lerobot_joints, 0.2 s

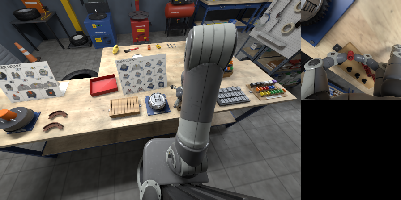R joints -5 25 -22 123 6 40 -1, 486 -106 29, 0 0 -100, 79 -61 0, 15, tips 0 -21 158, 30 117 164, 0 17 160, -30 115 165. Torso joints 747. Camera 12 154 746, 58 -2 -82, -4 -100 0
{"j1.pos": -5.2, "j2.pos": 24.9, "j3.pos": -21.6, "j4.pos": 123.2, "j5.pos": 5.6, "j6.pos": 40.1, "j7.pos": -0.6, "grip.pos": 10, "thumb_x.pos": 0.0, "thumb_y.pos": -21.3, "thumb_z.pos": 157.8, "index_x.pos": 30.3, "index_y.pos": 116.5, "index_z.pos": 164.1, "middle_x.pos": 0.0, "middle_y.pos": 16.9, "middle_z.pos": 159.8, "ring_x.pos": -30.3, "ring_y.pos": 114.5, "ring_z.pos": 164.7, "t1.pos": 746.9}

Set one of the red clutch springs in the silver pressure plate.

{"j1.pos": -5.2, "j2.pos": 24.8, "j3.pos": -21.7, "j4.pos": 123.2, "j5.pos": 5.5, "j6.pos": 40.2, "j7.pos": -0.5, "grip.pos": 0, "thumb_x.pos": 0.0, "thumb_y.pos": -19.0, "thumb_z.pos": 156.9, "index_x.pos": 30.3, "index_y.pos": 112.3, "index_z.pos": 166.6, "middle_x.pos": 0.0, "middle_y.pos": 13.3, "middle_z.pos": 158.1, "ring_x.pos": -30.3, "ring_y.pos": 107.5, "ring_z.pos": 169.8, "t1.pos": 746.9}
